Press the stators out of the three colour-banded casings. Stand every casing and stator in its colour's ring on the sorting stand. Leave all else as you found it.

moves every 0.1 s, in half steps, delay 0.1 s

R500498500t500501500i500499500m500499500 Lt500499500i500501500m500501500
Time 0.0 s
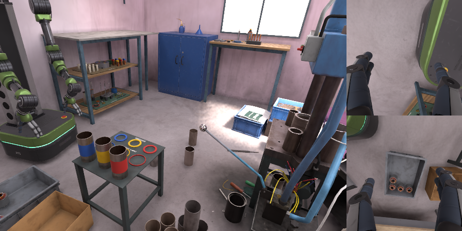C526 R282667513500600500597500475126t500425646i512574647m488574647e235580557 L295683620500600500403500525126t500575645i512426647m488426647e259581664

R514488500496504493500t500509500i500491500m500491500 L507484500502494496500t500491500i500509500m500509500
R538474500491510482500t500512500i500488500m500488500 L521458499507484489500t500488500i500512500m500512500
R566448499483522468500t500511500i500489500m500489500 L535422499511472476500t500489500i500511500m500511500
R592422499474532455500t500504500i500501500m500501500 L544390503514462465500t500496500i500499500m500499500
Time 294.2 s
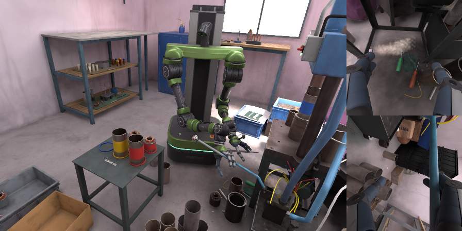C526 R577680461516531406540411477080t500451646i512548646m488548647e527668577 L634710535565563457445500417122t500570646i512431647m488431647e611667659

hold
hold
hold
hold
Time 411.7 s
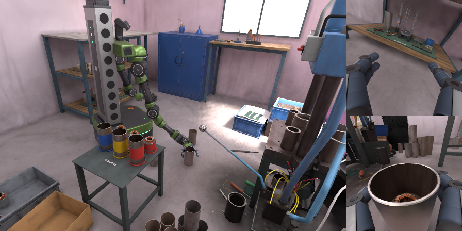C526 R541748577509509401400500491101t500440645i512559646m488559647e461679632 L399724827406522526522481596105t500562645i512439647m488439646e391677742

R494494555
R493488575
R490476608500502500500
R487458626501506497500
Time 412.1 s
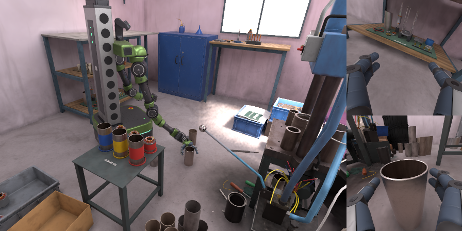C526 R541747586509509401400500490105t500438645i512561646m488561647e459679634 L399724827406522526522481596105t500562645i512439647m488439646e391677742

R494418596507522489500
R507380552514540482500
R524372535530550488500
R544390548543548497500
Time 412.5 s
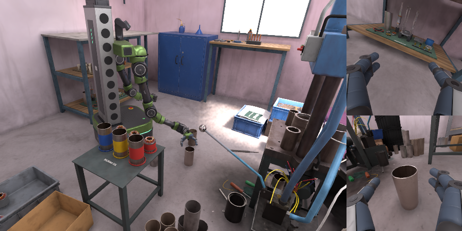C526 R540734600497513401400507504105t500438645i512561646m488561647e455680638 L399724827406522526522481596105t500562645i512439647m488439646e391677742

R576428573548534501500
R601460586546522497500
R606472568537516491500
R594474540528514485500
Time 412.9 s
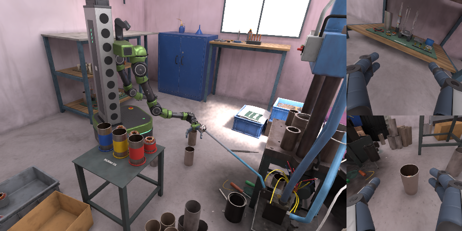C526 R550724609480534408403505523105t500438645i512561646m488561647e465677641 L399724827406522526522481596105t500562645i512439647m488439646e391677742

R563478515517510485500
hold
hold
hold
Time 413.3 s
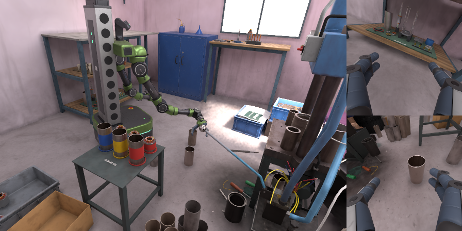C526 R562721614477546414405508530105t500438645i512561646m488561647e478671645 L399724827406522526522481596105t500562645i512439647m488439646e391677742

R500496500
hold
hold
hold
hold
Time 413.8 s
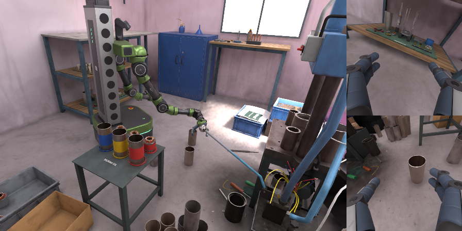C526 R562720614478546414405509530105t500438645i512561646m488561647e478671645 L399724827406522526522481596105t500562645i512439647m488439646e391677742

hold
hold
hold
hold
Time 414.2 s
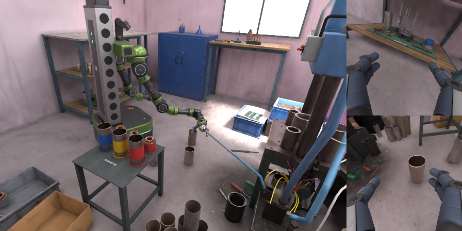C526 R562720614478546414405509530105t500438645i512561646m488561647e478671645 L399724827406522526522481596105t500562645i512439647m488439646e391677742

hold
hold
hold
hold
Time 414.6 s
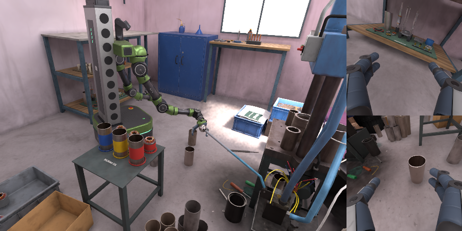C526 R562720614478546414405509530105t500438645i512561646m488561647e478671645 L399724827406522526522481596105t500562645i512439647m488439646e391677742

done
